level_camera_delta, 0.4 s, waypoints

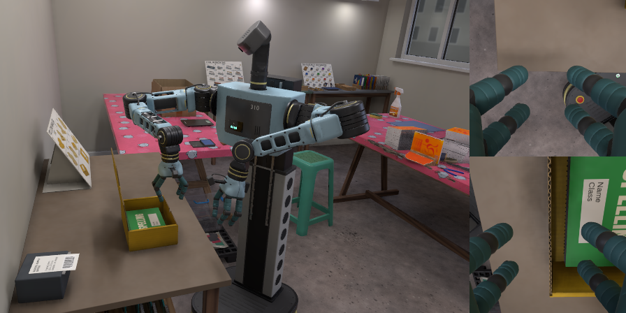R -194 601 1225, 0 100 0, -93 0 -36, 53, tips 18 -35 131, 19 34 131, -19 34 131, -19 -34 131. L 1 569 1026, -24 97 -10, -37 0 93, 30, tips 19 23 131, 19 -23 131, -19 -24 131, -19 23 131. Base. Camera 729, 2 34 94, 100 -6 0

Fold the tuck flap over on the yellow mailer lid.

R500492500500500499504t500498500i500503500m500503500r500497500 L500500499500500500501i500501500m500500500r500500500 B500500500
